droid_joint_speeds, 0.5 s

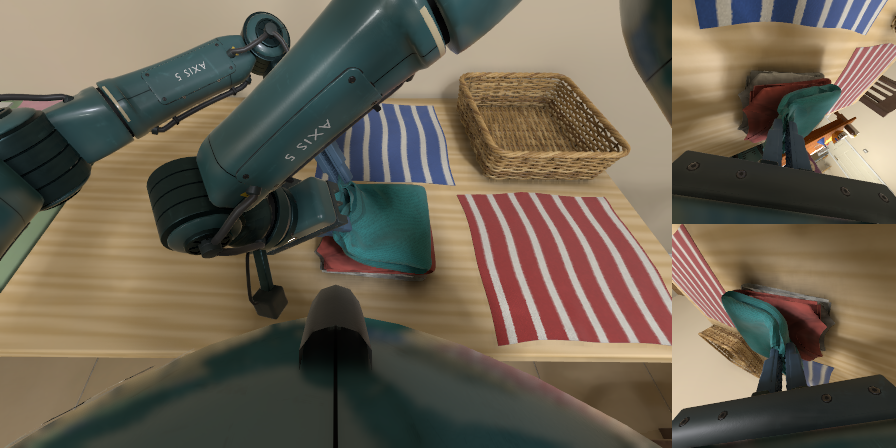R joints 121 -16 -118 104 -82 92 102, 364 -3 92, 45 -54 -71, 3 80 -60, 7. L joints 77 18 -76 68 -61 90 -141, 462 -8 90, -47 -51 -72, -2 -81 59, 6. Torso joints 307. Base. Head 0 52. Camera 105 0 428, 62 0 -79, 0 -100 0

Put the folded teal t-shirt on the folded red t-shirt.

[-0.13, -0.02, 0.01, -0.06, -0.07, 0.10, 0.00, 0.94, -0.05, 0.03, 0.00, 0.01, 0.00, -0.03, -0.06, 0.95, -0.001, 0.000, 0.000, 0.000, 0.00, 0.00]
